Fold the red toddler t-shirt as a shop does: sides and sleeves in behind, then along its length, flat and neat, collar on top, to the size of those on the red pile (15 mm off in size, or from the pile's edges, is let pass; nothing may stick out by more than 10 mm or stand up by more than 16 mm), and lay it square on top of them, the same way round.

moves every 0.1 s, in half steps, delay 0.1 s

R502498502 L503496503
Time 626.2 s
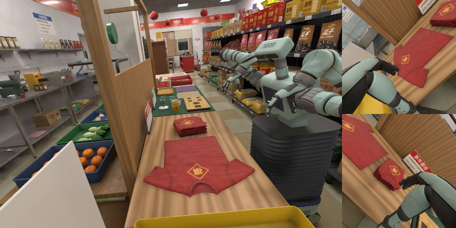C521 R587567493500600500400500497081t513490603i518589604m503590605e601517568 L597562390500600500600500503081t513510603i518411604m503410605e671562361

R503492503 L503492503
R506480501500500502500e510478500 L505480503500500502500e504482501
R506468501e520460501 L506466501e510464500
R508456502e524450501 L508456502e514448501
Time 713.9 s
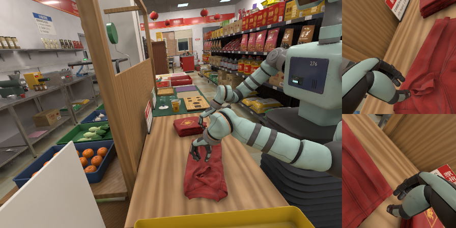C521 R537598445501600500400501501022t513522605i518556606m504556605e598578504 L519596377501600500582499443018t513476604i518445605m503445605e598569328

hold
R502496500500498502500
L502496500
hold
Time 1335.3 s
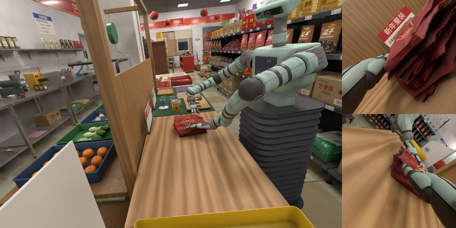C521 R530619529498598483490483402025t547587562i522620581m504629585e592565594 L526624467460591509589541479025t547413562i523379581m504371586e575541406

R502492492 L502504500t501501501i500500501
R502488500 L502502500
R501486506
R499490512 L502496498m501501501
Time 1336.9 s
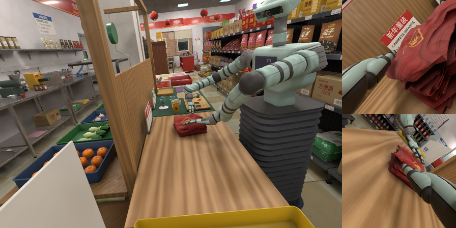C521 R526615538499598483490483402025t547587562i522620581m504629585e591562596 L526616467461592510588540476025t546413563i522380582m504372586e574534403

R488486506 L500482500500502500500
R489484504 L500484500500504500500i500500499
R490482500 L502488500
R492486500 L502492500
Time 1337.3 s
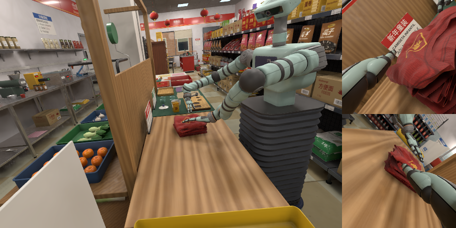C521 R523612539499599483490483402025t547587562i522620581m504629585e589560596 L525613467461592511588540474025t546413563i522380582m504371585e574531403

R494490499 L500492500
R498492498
Li500500501
hold
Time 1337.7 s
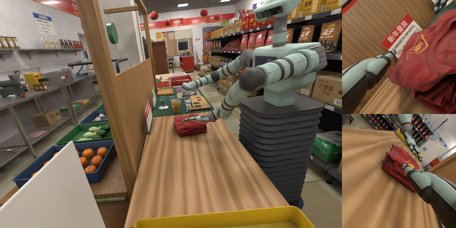C521 R522611539499599483490483402025t547587562i522620581m504629585e589560595 L525612467462592511588540474025t546413563i522380581m504371585e574531403

hold
R497492495498502502500 L502490498500504498500
R490486490496506501500 L503484497499508496500e496472501
R483482484496508501500 L501478494497510493500i500500499
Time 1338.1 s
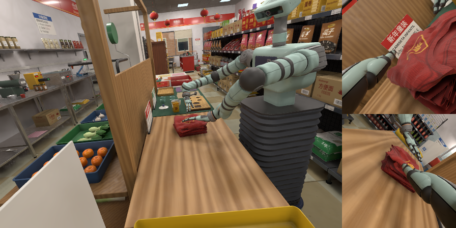C521 R521610538498598482489482402025t547587562i522620581m504629585e588560595 L525611467463592512588539472025t546413563i522380582m504371585e574528402

R480482479493510503500 L501472494496512489500
R481484475491510502500 L501468496495514487500
R482490473491510502500 L501468496495514485500
R480494471491512502500 L501470496493514484500
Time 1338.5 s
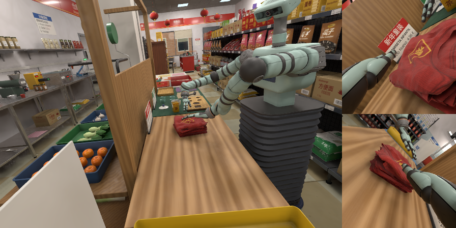C521 R516607534496597477482476404025t547587562i522620581m504629585e586561592 L525606467472595512588531463025t546413563i522380581m504371585e574517402

R483494467493512503500 L501474496491512484500
R485494468493512505500 L498474498491512484500i500500501
R487496468493510505500 L498474498491512484500
R490498471493508503500 L501476496491512484500
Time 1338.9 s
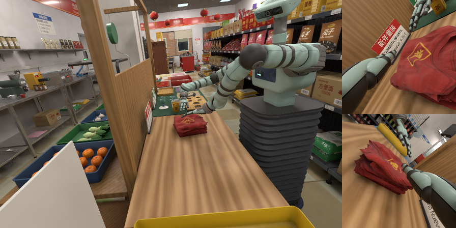C521 R511607526492595471474470408025t547587562i522620581m504629585e585564589 L525600466486599508586516452025t546413563i522380581m504371585e574505407

R490498471493508503500 L501476496489512483500
R490498471493508503500 L498476498489514483500
R492500472495508503500 L498476500489514485500i500500499
R495502470495508503500 L496476499489512485500
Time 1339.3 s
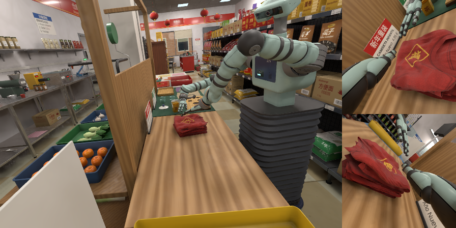C521 R509607520489594467470466411025t547587562i522620581m504629585e584566586 L525596465497600502582503444025t546413563i522380582m504371585e575495416

R494502472495508503500 L497476497489512485500
R494504474496506501500 L496476499489512487500
R495506476496504501500 L494476499489512487500e506482553
R498506481497504503500 L494478499489514487500e503494533
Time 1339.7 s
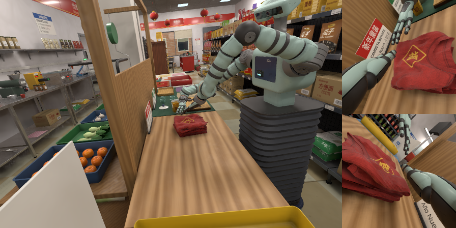C521 R507609515486593465466462414025t547587562i522620581m504629585e584569582 L524591465508600494576490436025t546413563i522380581m504371585e576488429

R499506485498504502500 L497480497489514487500i500500501e501498521
R501508488498502502500 L495482497489514487500e497506520
R500508490498502502500 L494482499487512487500e498508518
R500510492 L494484499488512489500
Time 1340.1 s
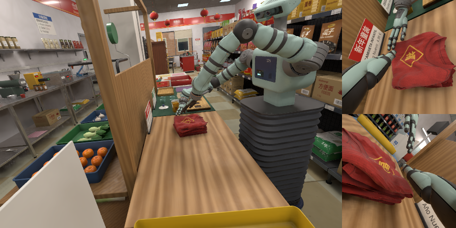C521 R506611512484592463464460416025t547587562i522620581m504629585e584571580 L523588465517597483568476430025t546413563i522380582m504371585e577488433

R501510494500502502500 L494486501490512491500
R503508497 L496488499491508494500i500500499
R503504497 L498490500495506495500e496512501
R502506498
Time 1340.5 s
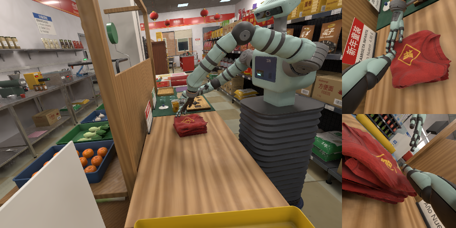C521 R506614511483591463463459416025t547587562i522620581m504629585e584572579 L521585465521594475560467428025t546413563i522380582m504371585e576489436

R502510498
R504516499
R507522497 Li500500501
R506524499
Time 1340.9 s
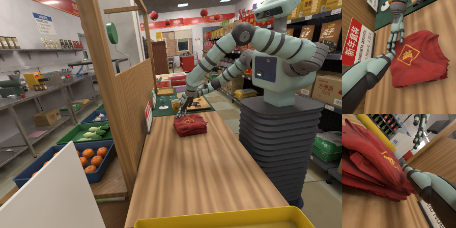C521 R506617511483591463463459416025t547587562i522620581m504629585e585574577 L521585465522594474560466427025t546413563i522380581m504371585e576489435

R506522499
R504518499
R504512499
R504506499m500500501 Li500500499
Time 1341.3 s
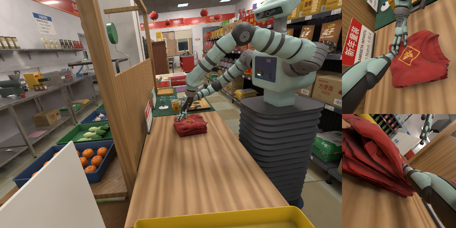C521 R507622511483591463463459417025t547587562i522621581m504629585e586576575 L521585465522594474560466427025t546413563i522380582m504371585e576489435

Rt500500501
hold
hold
hold
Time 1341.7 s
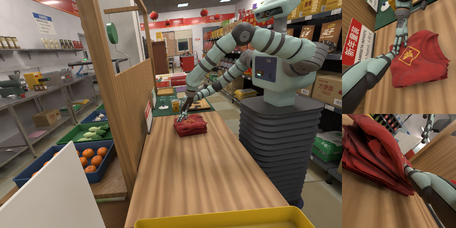C521 R507623511483591463463459417026t547587562i522621581m504630585e586576575 L521585465522594474560466427025t546413563i522380581m504371585e576489435

Rm500499501
hold
Rm500499501 Li500500501
Rt499500500
R500490498
R501480496e490486506
R503468497502498498500m501499501
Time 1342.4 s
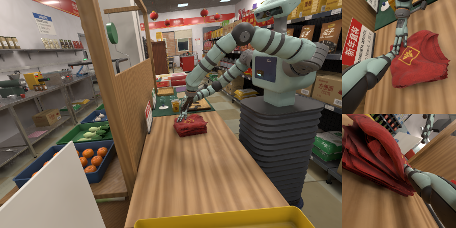C521 R507622511483591463463459416025t546587563i522621581m503629586e586575576 L521585465522594474560466427025t546413563i522380582m504371585e576489435

R502454500t501500500m501500500
R502448500502500498500
R504448499505500497500m500501499
R506450499512498494500
